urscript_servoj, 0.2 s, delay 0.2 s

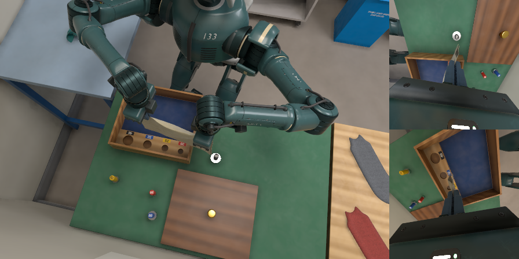R joints 117 8 -92 76 -64 99 -31, 445 21 216, 0 0 -100, -98 -18 0, 2. L joints 120 50 -92 103 114 -106 -23, 411 225 217, 0 1 -100, 98 18 0, 2. Torso joints 255. Base. Camera 620 315 961, -27 -17 -95, -53 85 0
servoj([2.0472, 0.1318, -1.5973, 1.3235, -1.1244, 1.7198, -0.5372]) # right
rq_move(250) # right
servoj([2.0972, 0.8686, -1.6091, 1.8040, 1.9890, -1.8447, -0.4056]) # left
rq_move(249) # left
set_torso([0.255])
set_base([0.000, 0.000, 0.0000])

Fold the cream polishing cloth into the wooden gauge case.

servoj([2.0085, 0.2400, -1.6034, 1.2526, -1.1867, 1.7700, -0.8391]) # right
rq_move(254) # right
servoj([2.0711, 0.6717, -1.5998, 1.7063, 1.9973, -1.7900, -0.1941]) # left
set_base([0.000, 0.000, 0.0001])
